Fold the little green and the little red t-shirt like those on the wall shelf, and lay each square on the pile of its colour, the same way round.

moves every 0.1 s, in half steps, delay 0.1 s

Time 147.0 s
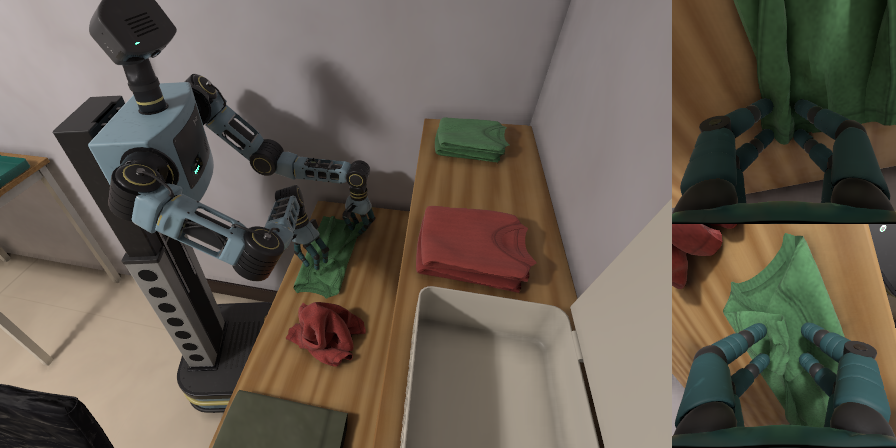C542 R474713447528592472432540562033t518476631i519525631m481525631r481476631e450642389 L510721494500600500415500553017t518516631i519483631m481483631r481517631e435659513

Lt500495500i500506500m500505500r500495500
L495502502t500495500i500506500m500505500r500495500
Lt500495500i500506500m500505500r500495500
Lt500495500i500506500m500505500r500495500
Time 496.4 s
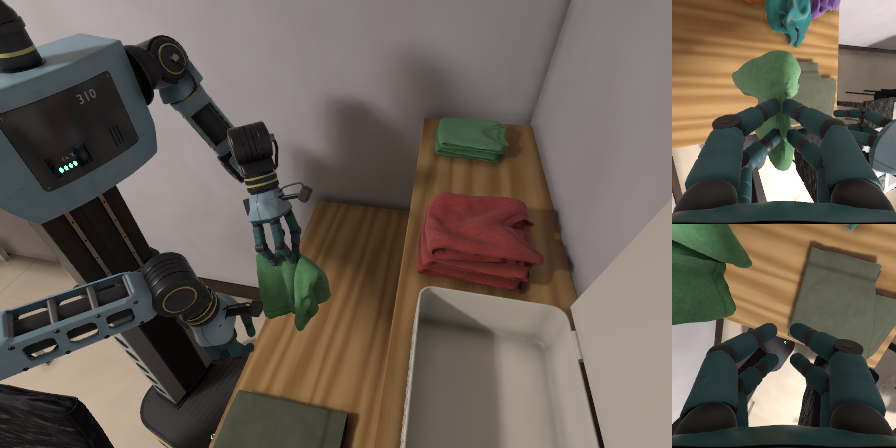C542 R449648341519597517505516401011t519486631i519514631m481514631r481486631e374579293 L469628375520588457472463411000t518505632i519490632m481492632r481510631e433624456

hold
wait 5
R496498498 L496498498
R495498496500502500500 L495498496 B500501502
R491498492 L493498491500502500500 B500501505
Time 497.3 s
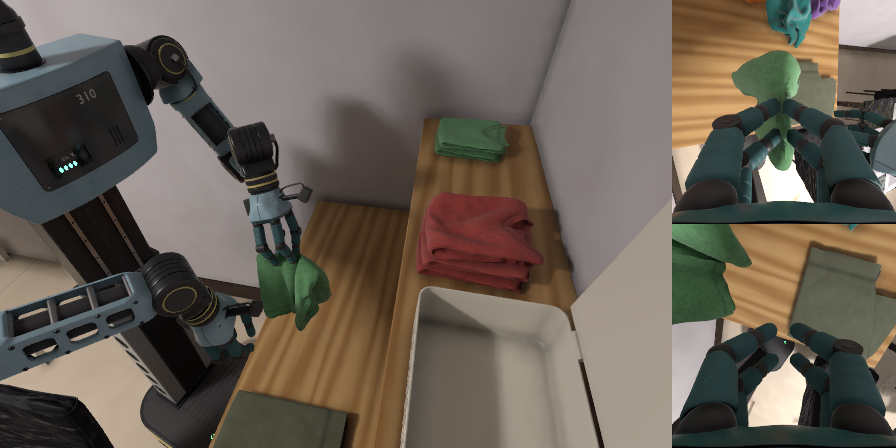C542 R449648341519597517505516401011t519486631i519514631m481514631r481486631e374579293 L469628374520588457472463411000t518505632i519490632m481492632r481510631e433624456

R488500488500504500500 L491498485500504500500 B500502508
R484500482500504500500 L489498480 B500503510
R480500476500506500500 L488500473498506499500 B500503512
R477498473500506500500 L486500468498506499500 B500504514
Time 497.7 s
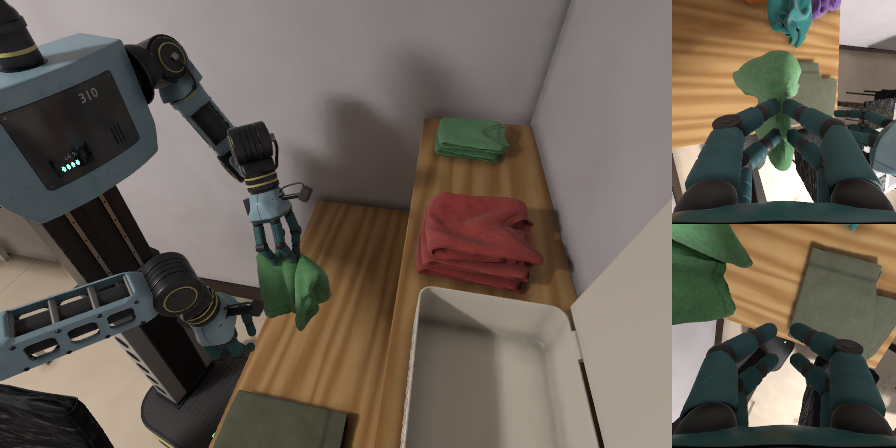C542 R450648341519597517505516401011t519486631i519514631m481514631r481486631e375579293 L469628375520588458472464411000t518505632i519490632m481492632r481510631e433624456

R472498468500508500500 L482498462498508499500 B499504516
R469498465500510500500 L479498458500508500500 B499505518
R467498462500510500500 L478498456500510500500 B500505519
R466500457499510502500 L478498451499510502500 B500506520
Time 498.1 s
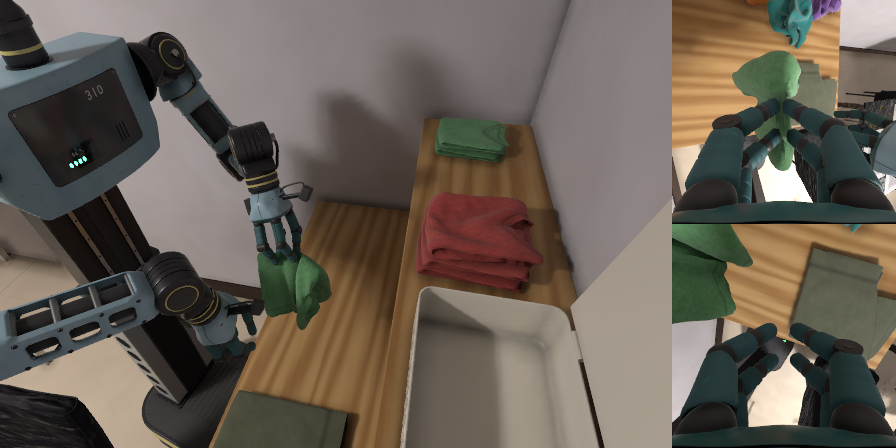C542 R450648342519597517505517402011t519486631i519514631m481514631r481486631e376578293 L469628375521588457472464411000t518505632i519490632m481492632r481510631e432623457

R465500454499510502500 L479498447497512501500 B500506522
R463500454499512502500 L476498446498512499500 B500506523
R460498452498512499500 L474498445498512499500e509488465 B499506523
R458498451500512500500 L473498442498512499500 B499506523
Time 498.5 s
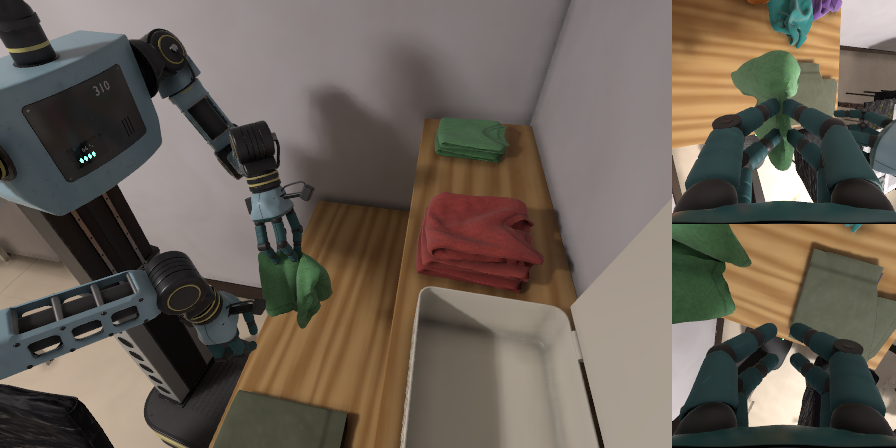C542 R450648342519597517505517402011t519486631i519514631m481514631r481486631e377576293 L470629376520588457472463411000t518505632i519490632m481492632r481510631e431622458

R458498451500512500500 L473498442500512500500 B500506523
R458500451500512500500 L475498443500512500500 B500506524
R463500449499512502500 L475498443500512500500 B499506524
R462500451499512502500 L476498446497510501500 B499506523
